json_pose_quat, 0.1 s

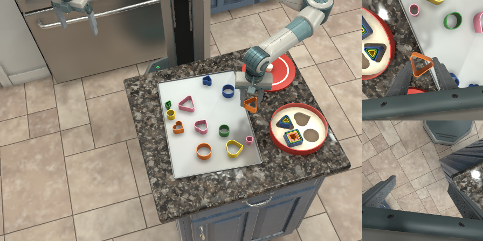R 469 -229 235, 0 0 -100, 0 100 0, 128. L 525 495 92, -1 -1 -100, 25 -97 0, 50. Base. Camera 1483 633 1481, -49 -22 -84, -33 94 -6
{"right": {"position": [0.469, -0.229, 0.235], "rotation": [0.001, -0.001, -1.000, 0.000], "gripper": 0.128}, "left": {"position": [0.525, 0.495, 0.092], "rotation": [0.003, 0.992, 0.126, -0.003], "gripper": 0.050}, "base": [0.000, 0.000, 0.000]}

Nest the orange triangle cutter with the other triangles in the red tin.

{"left": {"position": [0.525, 0.559, 0.092], "rotation": [0.000, 0.980, 0.199, -0.001], "gripper": 0.044}}
